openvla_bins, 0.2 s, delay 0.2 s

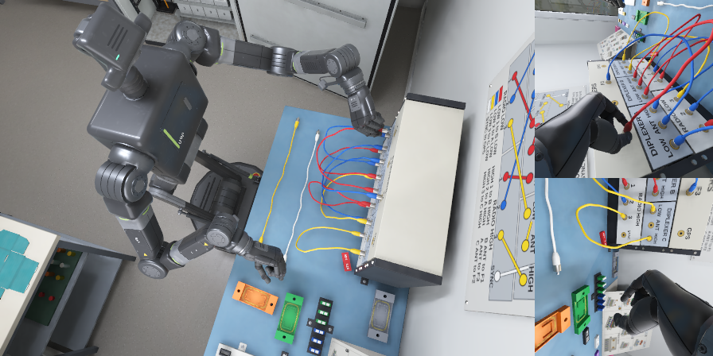R 20 292 951, 21 92 33, 98 -20 -5, 12, tips 14 28 124, 15 66 125, 6 43 74, -10 40 66, -22 39 59. L 321 -141 935, 81 38 45, 27 -92 30, 2, tips 13 -35 124, 16 -59 126, 6 -45 64, -10 -42 57, -21 -42 52. Base. Camera 1150, -12 -34 -93

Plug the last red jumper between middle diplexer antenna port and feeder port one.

128 128 128 128 128 128 31 128 128 128 128 128 128 128 128 128 128 128 128 128 128 128 133 129 126 130 120 129 0 128 128 128 128 128 128 128 128 128 128 128 128 128 128 128 128 128 128
